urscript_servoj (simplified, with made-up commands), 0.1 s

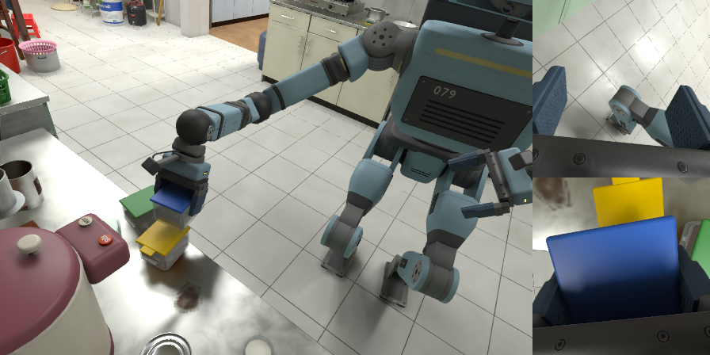R joints 41 44 -21 81 -132 85 5, 716 -516 140, 41 3 -91, 8 -100 0, 81. L joints 53 26 -47 121 -106 75 24, 488 11 297, 12 -77 -63, -81 -44 38, 94. Torso joints 172. Camera 1117 -150 660, -72 -29 -63, -47 88 13
right: servoj([0.7125, 0.7628, -0.3740, 1.4196, -2.3008, 1.4827, 0.0794])
right: rq_move(35)
left: servoj([0.9232, 0.4575, -0.8121, 2.1078, -1.8427, 1.3085, 0.4275])
left: rq_move(0)
set_torso([0.172])

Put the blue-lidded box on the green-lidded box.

right: servoj([0.7020, 0.7781, -0.3640, 1.4216, -2.3067, 1.4803, 0.1100])
right: rq_move(48)
